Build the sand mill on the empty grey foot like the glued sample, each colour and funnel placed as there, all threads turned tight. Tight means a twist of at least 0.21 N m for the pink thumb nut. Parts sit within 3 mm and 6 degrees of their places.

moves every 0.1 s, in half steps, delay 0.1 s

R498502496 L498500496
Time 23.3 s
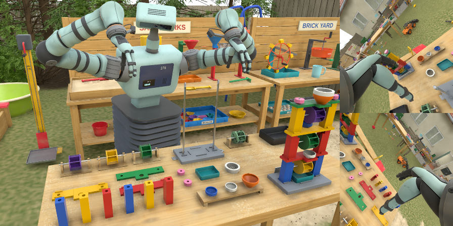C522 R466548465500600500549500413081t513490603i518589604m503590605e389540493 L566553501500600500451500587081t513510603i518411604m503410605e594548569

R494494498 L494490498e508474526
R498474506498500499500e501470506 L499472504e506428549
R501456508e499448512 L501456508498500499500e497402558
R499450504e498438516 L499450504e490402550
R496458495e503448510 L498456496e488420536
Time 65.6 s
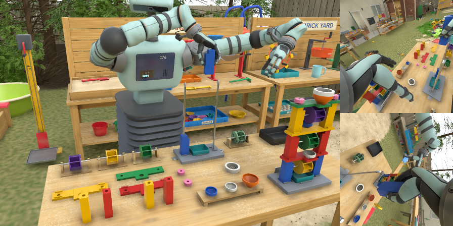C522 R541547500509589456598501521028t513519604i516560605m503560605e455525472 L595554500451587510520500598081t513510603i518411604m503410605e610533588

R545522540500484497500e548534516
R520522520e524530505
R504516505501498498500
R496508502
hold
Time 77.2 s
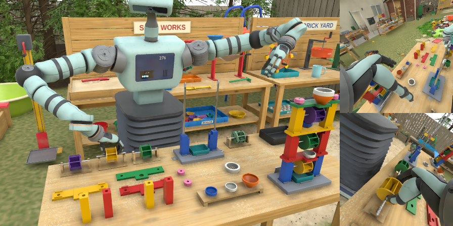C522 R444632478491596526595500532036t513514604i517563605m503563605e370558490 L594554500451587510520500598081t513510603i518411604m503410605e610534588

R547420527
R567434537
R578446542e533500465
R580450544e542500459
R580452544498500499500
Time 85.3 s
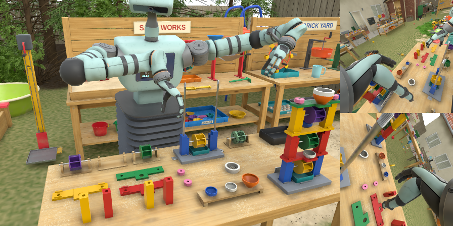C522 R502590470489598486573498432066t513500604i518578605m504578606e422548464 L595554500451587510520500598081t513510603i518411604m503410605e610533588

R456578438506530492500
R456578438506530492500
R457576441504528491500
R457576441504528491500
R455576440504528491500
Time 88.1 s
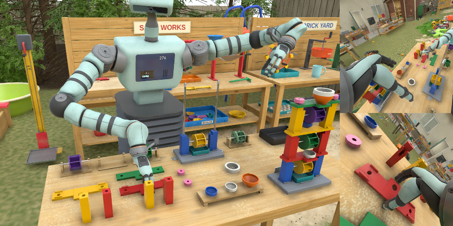C522 R483647439501600497532497405067t512499604i518578605m504578606e403583475 L595554500451587510520500598081t513510603i518411604m503410605e610534588

Rt501501500
hold
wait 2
Rt501507501i499495500m500495500
hold
Ri500495500
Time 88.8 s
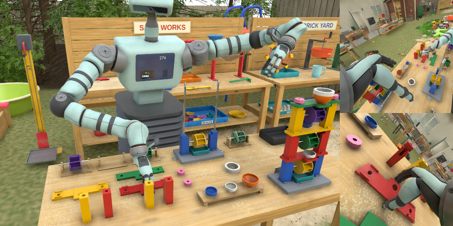C522 R483647440500600498532498405064t512500604i518576605m504577605e403583475 L595554500451587510520500598081t513510603i518411604m503410605e610534588

Rt501506500i500495500m500495500
Ri500495500m500495500
R497506500498500499500t501506500i500495500m500495500
Rt501507501i500495500m500495500
Ri500495500m500495500
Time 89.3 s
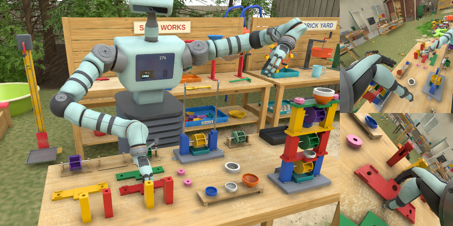C522 R483647440501600498533498405058t512500604i518569605m504572605e403583475 L595554500451587510520500598081t513510603i518411604m503410605e610534588

Ri500495500m500495500
Rt501502500i500501500m500495500
Ri500501500m500495500
R497506500m500495500
Rt501504501i500499500m499500500
Rt501509501i500495500m500499500
Rt501515500i500492499m500497499
Rt502518500i500491499m500496499
hold
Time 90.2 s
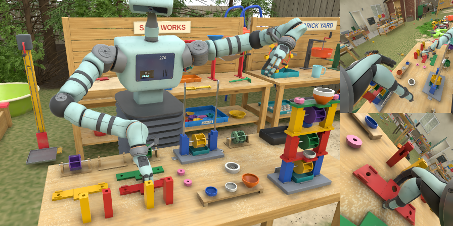C522 R483647440501600498533498405054t512500604i518565605m503566605e403583475 L595554500451587510520500598081t513510603i518411604m503410605e610534588

Rt502518500m500496500
R497490500
R499462502
R510430507t501517500i499491499m500495499
R524410518
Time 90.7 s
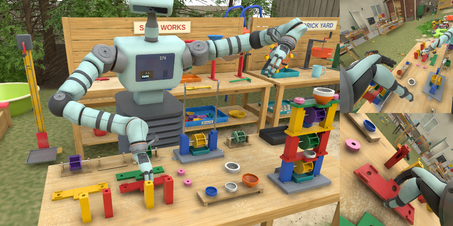C522 R483642440501600498532498405051t512502604i518566606m503566606e403581475 L595554499451587510520500598081t513510603i518411604m503410605e610534588

R538402526500500500500
R546404529e541462475
R550408530e549458474
R550410530502500501500
R549410531t500516499i500490498m501494498
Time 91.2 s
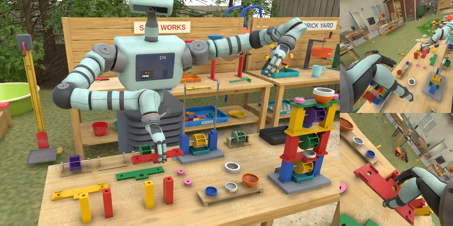C522 R495616447501600498532497405051t512502604i517566606m503566606e410572469 L595554500451587510520500598081t513510603i518411604m503410605e610533588

R547408530
R547408530
R549408531
R549410531
R547410530
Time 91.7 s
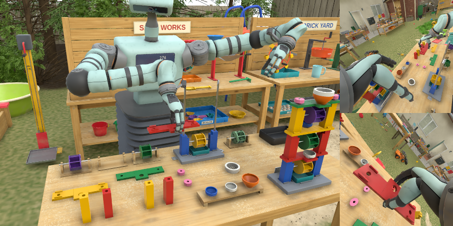C522 R509592455500600498532498405051t512502604i518565605m504566605e426558464 L595554500451587510520500598081t513510603i518411604m503410605e610533588

R547410530502500501500
R548408533
R547410537501500498500
R546416546
R545426558
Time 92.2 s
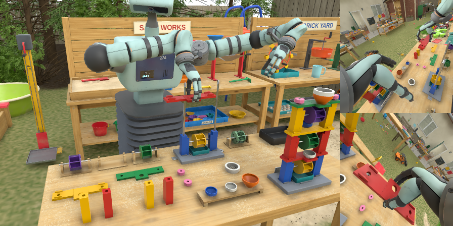C522 R523567464500600499532499405051t512502604i518565605m504566605e443538466 L595554500451587510520500598081t513510603i518411604m503410605e610533588

R542438571
R536454586e560450537
R529474596
R522492595
R512510588502500501500
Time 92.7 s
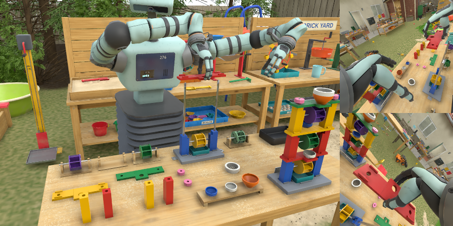C522 R534556486500600499532499405051t512502604i518565605m504566605e458520475 L595554500451587510520500598081t513510603i518411604m503410605e610533588

R504520565
R501520533
R499514512
Re505514496
hold
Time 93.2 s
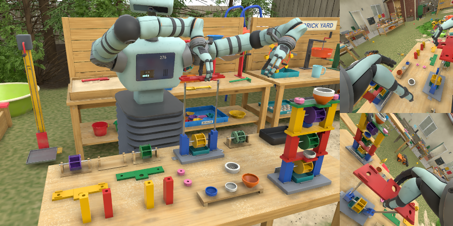C522 R536561498499600499532500405051t512502604i518565605m504566605e465516481 L595554500451587510520500598081t513510603i518411604m503410605e610533588

R497498500
hold
hold
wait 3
R494496501
hold
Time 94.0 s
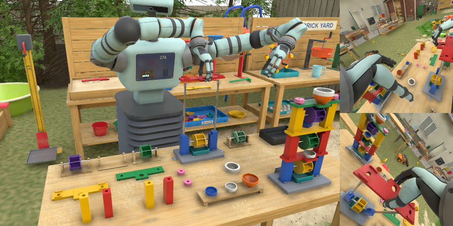C522 R536561498499600500532500405051t512502604i518565605m504566605e465517481 L595554500451587510520500598081t513510603i518411604m503410605e610533588

Rt499516500m500495499
hold
hold
R497502500498500499500
R497506500497500498500
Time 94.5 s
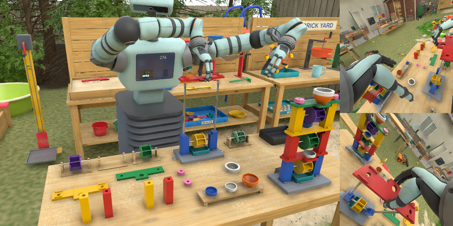C522 R536561498500600499532499405051t510502604i518565605m504566605e465517480 L595554500451587510520500598081t513510603i518411604m503410605e610533588

R499504502
R499502502t502516500i500491499
R496506502
R496510502
R497508500
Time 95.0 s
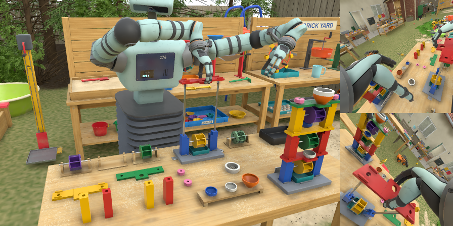C522 R536563498500600498532498405051t511502604i518565605m504566605e465518480 L595554500451587510520500598081t513510603i518411604m503410605e610533588

hold
hold
hold
R496482502
R496470502
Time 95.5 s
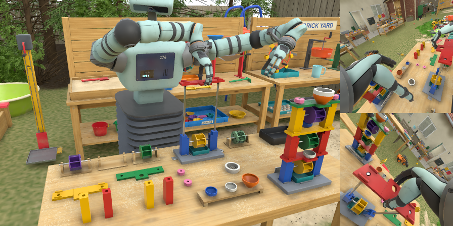C522 R536563498500600498532498405051t512502604i518565605m504566605e465518480 L595554500451587510520500598081t513510603i518411604m503410605e610533588

R496478502
R497490500
hold
hold
hold
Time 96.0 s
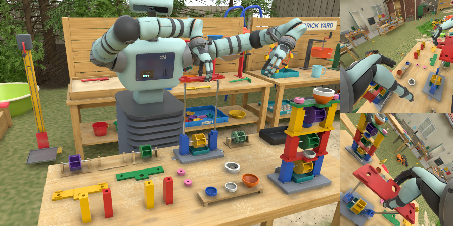C522 R536561497500600498532498405051t512502604i518565605m504566605e465516481 L595554500451587510520500598081t513510603i518411604m503410605e610533588

hold
R498500503498502499500
R498506503497504500500
R499512502e508514499
R497516500e505520494
R497510500e505514496
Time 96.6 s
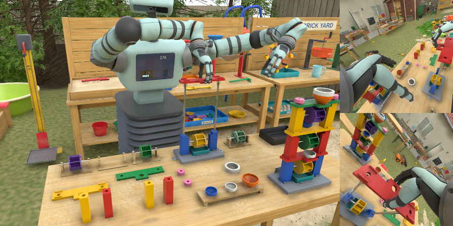C522 R536563498500600497530497405051t512502604i518565605m504566605e466517481 L595554500451587510520500598081t513510603i518411604m503410605e610533588

hold
Rt502516500
hold
R497498500
hold
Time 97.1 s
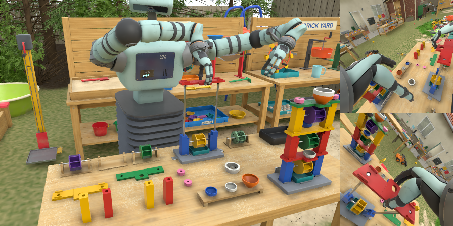C522 R536565498500600497530497405051t512502604i518565605m504566605e466518481 L595554500451587510520500598081t513510603i518411604m503410605e610533588

R496498502
R495500504
R496506502
R496514502
R496518502
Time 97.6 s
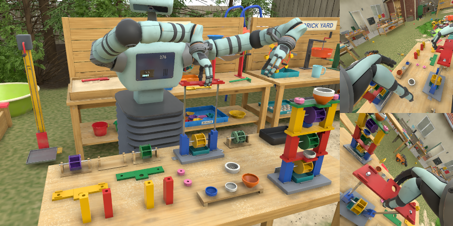C522 R536566498500600497530497405051t512502604i518565605m504566605e466519480 L595554500451587510520500598081t513510603i518411604m503410605e610533588

R496512502
hold
hold
hold
R500496500
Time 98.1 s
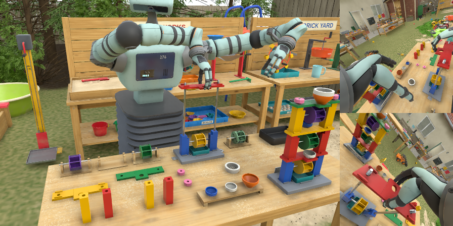C522 R536569498500600497531497405051t512502604i518565605m504566605e466520480 L595554500451587510520500598081t513510603i518411604m503410605e610533588

R501498498
hold
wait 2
R496498502
hold
hold
